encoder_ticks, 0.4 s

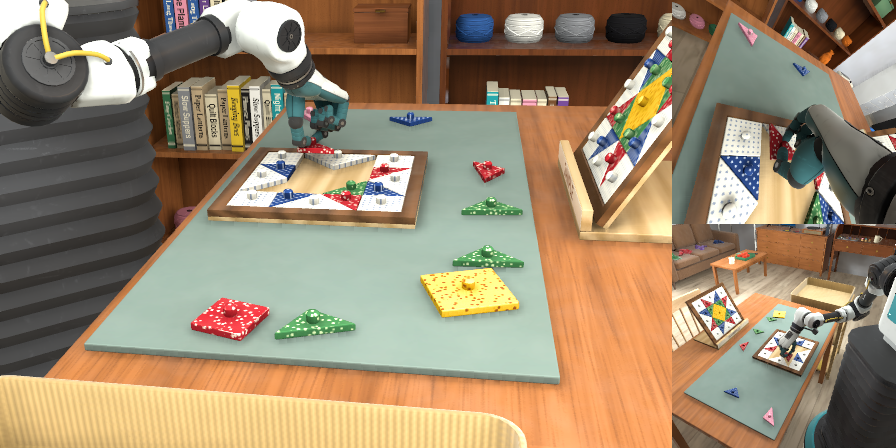R joints -19 33 124 36 -62 -8, 350 -285 50, 0 0 -100, 91 42 0, 3, tips 18 34 106, 18 58 108, 7 45 64, -10 42 58, -22 42 52. Torso joints 361. Base. Camera -206 -1314 414, 46 80 -39, 86 -51 -3
1835,2419,3459,2454,1342,1955,3,18,34,106,18,58,108,7,45,64,-10,42,58,-22,42,52,361,0,0,2048

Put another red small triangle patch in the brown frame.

1833,2404,3447,2445,1350,1946,0,18,37,104,19,53,105,7,44,64,-10,42,57,-21,42,52,361,0,0,2048
